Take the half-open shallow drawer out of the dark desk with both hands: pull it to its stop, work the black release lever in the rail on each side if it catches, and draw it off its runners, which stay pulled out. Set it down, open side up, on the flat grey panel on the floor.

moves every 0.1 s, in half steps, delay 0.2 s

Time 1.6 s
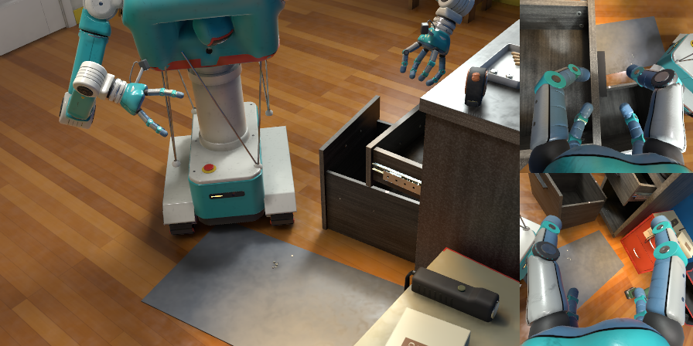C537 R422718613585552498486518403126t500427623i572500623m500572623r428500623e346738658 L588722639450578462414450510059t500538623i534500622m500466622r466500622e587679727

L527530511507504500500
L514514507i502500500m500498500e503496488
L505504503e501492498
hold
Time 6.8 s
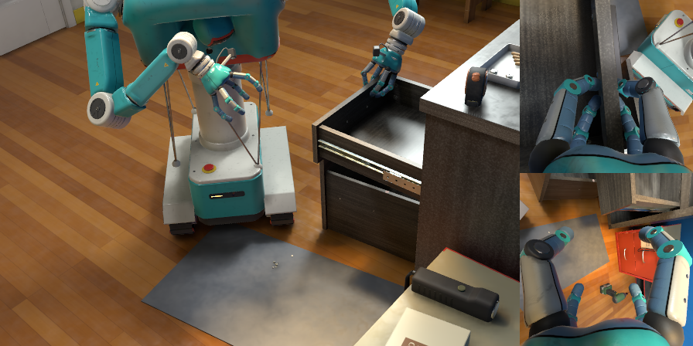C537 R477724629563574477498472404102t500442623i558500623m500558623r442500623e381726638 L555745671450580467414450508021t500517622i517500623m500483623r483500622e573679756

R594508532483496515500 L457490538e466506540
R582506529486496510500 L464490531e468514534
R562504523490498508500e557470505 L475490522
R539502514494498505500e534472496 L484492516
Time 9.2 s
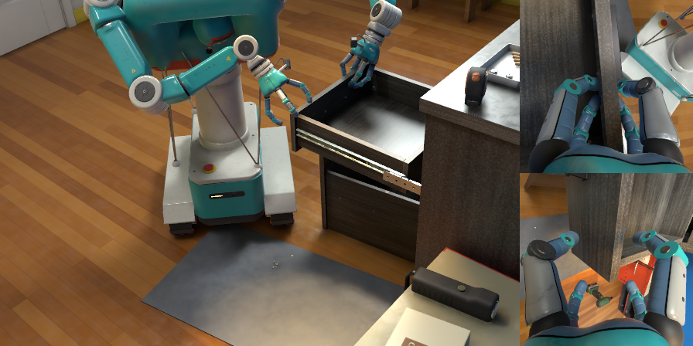C537 R501742638554578469506460409084t500450623i548500623m500547623r453500623e405721642 L545744680450580467414449508021t500517622i517500623m500483623r483500622e564679767

R503516499i499500500m500495500r505500500e497502498
R500508500t500504500m500495500r505500500 L500492500t500475484i461500466m499539467
Rt500505500m500495500r505500500 Lm499539467
Rt500505500m500495500r505500500 Lm499539467
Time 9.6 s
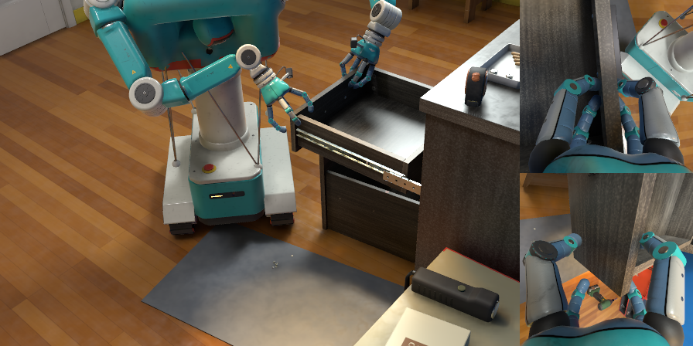C537 R502746637554578469506460409074t500454623i547500623m500542623r458500623e404721642 L545744680450580468414449508021t500517622i517500623m500483623r483500622e564679767

Rt500505500m500495500r505500500 Lm499539467
Rt500505500m500495500r505500500 Lm499539467r535500474
Rt500505500m500495500r505500500 Lm499539467
Rt500505500m500495500r505500500 Lm498539467
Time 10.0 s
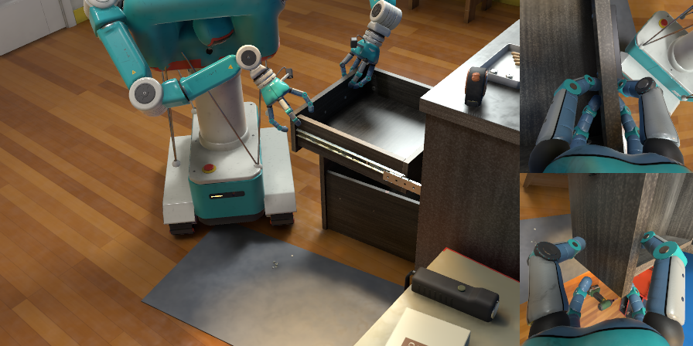C537 R502746637554578469506460409063t500460623i547500623m500537623r463500623e404721642 L545744680450580468414449508021t500517622i517500623m500483623r483500623e564679767

Rt500505500m500495500r505500500 Lm498539467
Rt500505500i499500500m500495500r505500500 Lm498539467
Rt500505500m500495500r505500500 Lm498539467
Rt500505500m500495500r505500500 Lm498539467
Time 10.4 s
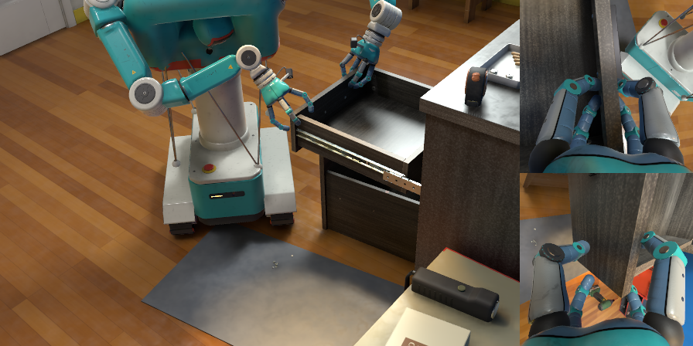C537 R502746637554578469506460409051t500466623i547500623m500531623r469500623e404722642 L545744680450580468414449508021t500517622i517500623m500484623r482500623e564679767

Rt500505500m500495500r505500500 Lm498539467
Rt500505500m500501500r505500500 Lm498539467
Rt500505500i499500500m500501500r505500500 Lm498539467
Rt500505500i499500500r506500500 Lm498539467
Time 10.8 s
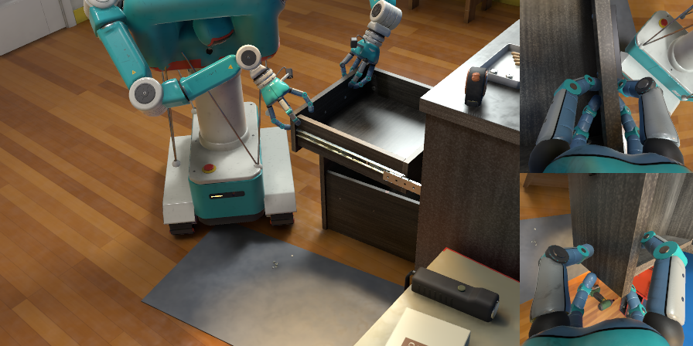C537 R502746637554578469506460409044t500472623i548500623m500529624r472500623e404722642 L545744680450580468414449508021t500517622i517500623m500484623r482500623e564679767

Rt500505500i499500500r506500499 Lm498539467
Rt500505500i499500500r507500499 Lm498539467
Rt500505500i499500500r508500499 Li461500465m498539466
Rt500505500 Lm498539466
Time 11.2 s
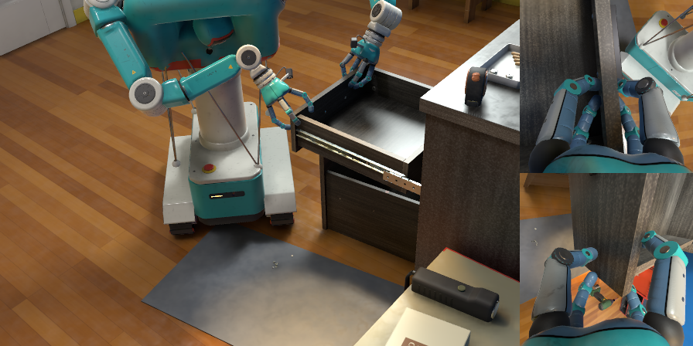C537 R502746637554578469505460409039t500478623i549500623m500531624r473500624e404721642 L545744680450580468414449508021t500517622i517500623m500484623r482500623e564679767

Rt500505500i499500500r508500499 Lm498539466
Rt500505500i499500500r509500498 Lm498539466
Rt500505500r509500498 Lm498539466
Rt500505500i499500500r509500498 Lt499475484m498539466
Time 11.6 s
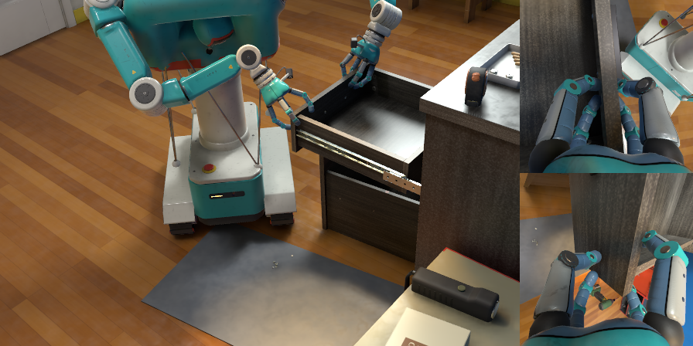C537 R502746637553579469505460408033t500484623i549500623m500531624r474500625e404721642 L545744680450580468414449508021t500517622i517500623m500484623r482500623e564679767

Rt500505500r509500498 Lt499475484m498539466
Rt500500499i499500500r510500498 Lt499475484m498539466r534500474
Rt500499499 Lt499475484m498539466
Ri499500500r510500498 Lt499475484m498539466
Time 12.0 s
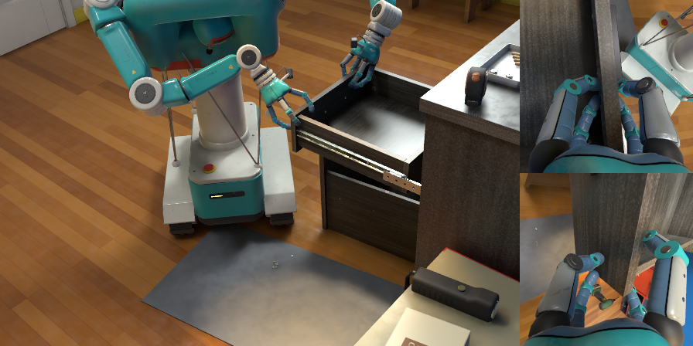C537 R502746637553579469505460408031t500487623i550500623m500531624r476500625e404721642 L545744680450580468414449508020t500517622i517500623m500484623r482500623e564679767

Lt499475484m498539466
Ri499500500r510500498 Lt499475484m498539466
Rt500499500i499500500r511500498 Lt499475484m497539466
Lt499475484m497539466
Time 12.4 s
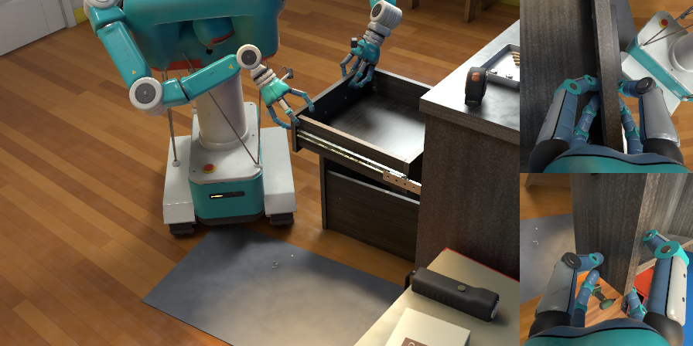C537 R502746637553579469505460408032t500486623i551500623m500531624r477500625e405721642 L545744680450580467414450508021t500517622i517500623m500484623r482500623e564679766

Ri499500500r512500497 Lt499475484m497539466
Ri499500500r512500497 Lt499475484m497539466
Rt500499500r513500497 Lt499475484m497539466
Ri499500500 Lt499475484m497539466
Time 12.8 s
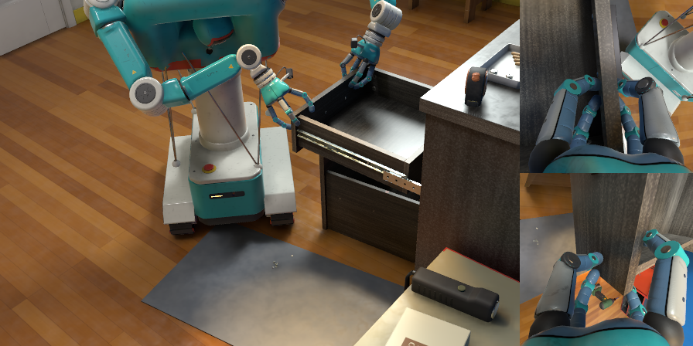C537 R502746637553579469505460408033t500485623i551500623m500531624r478500626e405721642 L545744680450580467414450508021t500517622i517500623m500484623r482500623e564679766

Ri499500500r513500497 Lt499475484m497539466
Ri499500500r514500496 Lt499475484m497539466
Ri499500500r515500496 Lm497539466
Ri499500500r515500496 Lt499475485m497539466
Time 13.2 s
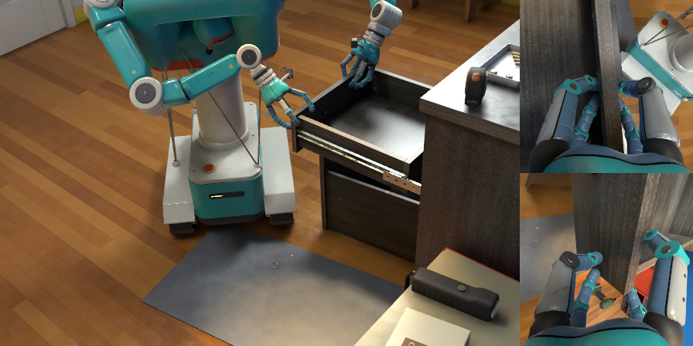C537 R501746637552579469505460408034t500484623i552500623m500532624r478500627e405721642 L545744680450580467414450508021t500517622i517500623m500484623r482500623e564679766

Ri499500500r515500496 Lt499475485m497539466
Ri500500499r516500496 Lm497539466
Ri500500499r517500496 Lt499475484m497539466
Ri499500500m500498499 Lt499475484m497539466
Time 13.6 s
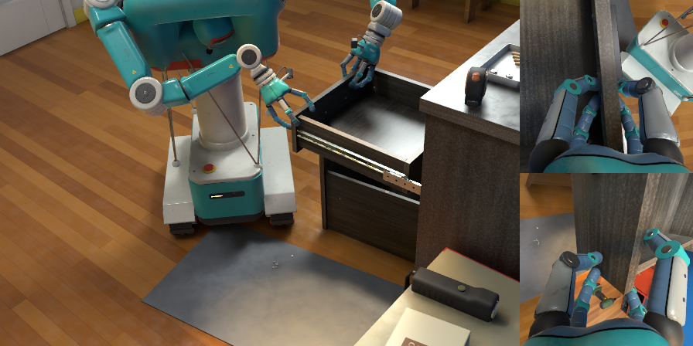C537 R501746637552579469505461408035t500484623i554500623m500533624r479500628e405721642 L545744680450580467414450508020t500517622i517500623m500484623r482500623e564679766

Ri497500501m500496499r515500494 Lt499475484m497539465
Rt500511495i479500500m500479493r531500483 Lt499475484m497539465
Rt500521487i460500493m500464482r544500467 Lt499475484m497539465
Rt500525481i450500484m500456472r551500454 Lt499475484m497539465
Rt500516487i452500485 Lt499475484m497539465
